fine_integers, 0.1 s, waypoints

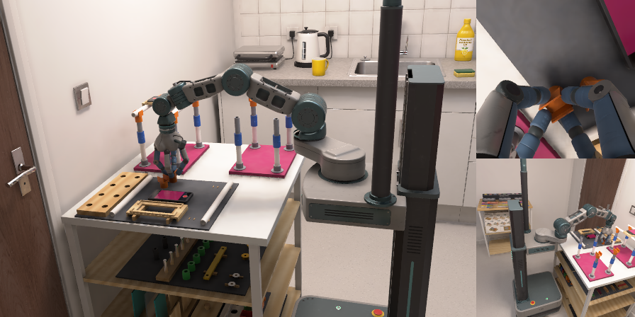R 697 -77 849, 0 0 -100, 98 21 0, 26, tips 0 -22 158, 23 0 157, 0 23 158, -21 0 158. Base. Camera -64 1465 1578, 28 -88 -38, -96 -29 -6
69662,-7670,84890,19693,24453,-43,2611,0,-2249,15776,2278,0,15744,0,2262,15842,-2126,0,15767,0,0,0

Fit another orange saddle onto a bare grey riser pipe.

69797,-7619,84902,19682,24453,-40,896,0,-1244,15273,910,0,15055,0,641,15026,-724,0,15032,-1,-1,4
